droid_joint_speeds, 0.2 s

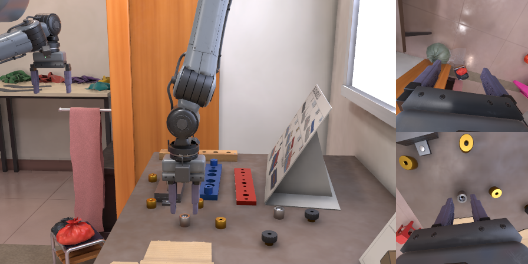R joints 7 90 -114 109 18 -18 -90, -49 -499 46, 0 0 -100, -11 -99 0, 40. L joints 26 -13 -42 86 21 -115 25, 457 -76 249, 0 0 -100, 0 100 0, 94. Torso joints 560. Base. Camera -973 -480 466, 97 -5 -25, -5 -100 0

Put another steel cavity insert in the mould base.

[-0.01, -0.12, 0.01, -0.13, 0.00, 0.00, 0.06, 0.57, 0.00, 0.00, 0.00, 0.00, 0.00, 0.00, 0.00, 0.00, 0.000, 0.000, 0.000, 0.00]
